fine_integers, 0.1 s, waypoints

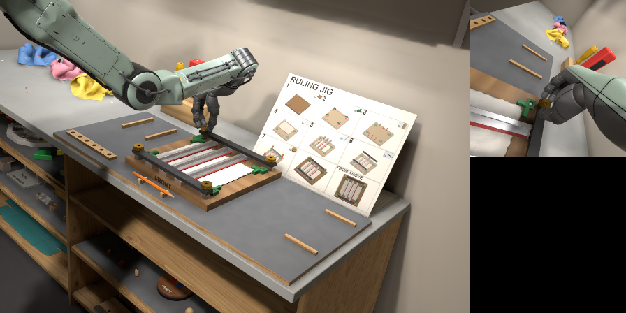R 725 16 840, 0 -1 -100, 20 98 -1, 24, tips 19 35 149, 31 77 151, 9 79 150, -13 48 80. Base. Camera -349 -937 1406, 72 55 -42, 64 -75 12
72490,1576,83995,-3094,-31246,208,2403,1910,3450,14896,3144,7672,15051,860,7855,14963,-1336,4816,7971,0,0,0

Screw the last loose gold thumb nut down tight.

72462,1568,84059,-9769,-29777,203,694,2087,4644,14572,3025,6930,14824,765,7401,14775,-1336,4816,7571,112,1,1
